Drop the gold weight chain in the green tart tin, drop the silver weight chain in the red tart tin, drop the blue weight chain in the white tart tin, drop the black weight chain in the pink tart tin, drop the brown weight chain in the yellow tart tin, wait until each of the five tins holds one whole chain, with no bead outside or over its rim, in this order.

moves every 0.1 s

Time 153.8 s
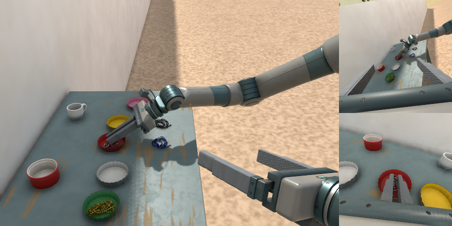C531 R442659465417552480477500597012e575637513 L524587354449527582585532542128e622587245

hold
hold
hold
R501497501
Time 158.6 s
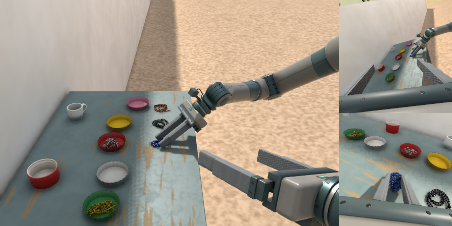C531 R486663465422557473468500595038e604643535 L524587354449527582585532542128e622587245

R500501501501500500490
R499501502501500500462
hold
hold
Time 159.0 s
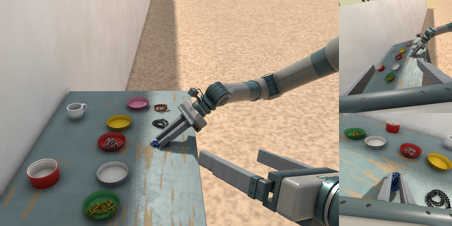C531 R486663465422557473467500594020e603643535 L524587354449527582585532542128e622587245

hold
hold
R500501502
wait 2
R500496501
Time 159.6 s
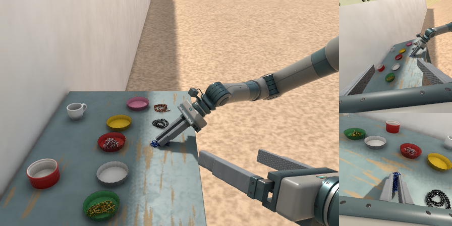C531 R486663465422557473467499595014e603643535 L524587354449527582585532542128e622587245

R500489501
R500476501
R501462501e486484506
R501448501e481479508
